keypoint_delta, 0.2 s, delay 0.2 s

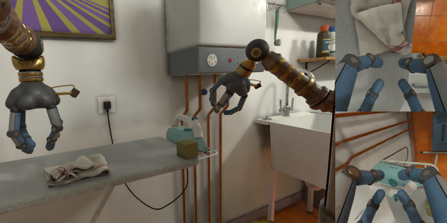R 232 134 938, -37 80 48, -55 23 -80, 45, tips 0 -32 179, 32 0 179, 0 32 178, -32 0 179. L -383 175 601, 0 100 0, 95 0 -32, 50, tips 0 34 179, 35 0 179, 0 -35 179, -36 0 179. Camera 1181, -1 15 99, 100 4 0

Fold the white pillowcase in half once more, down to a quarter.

R500500500503499504498501497t500501500i500500500m500500500r500500499 L560513537486499504512499495t500493499i492500499m500507499r508500499
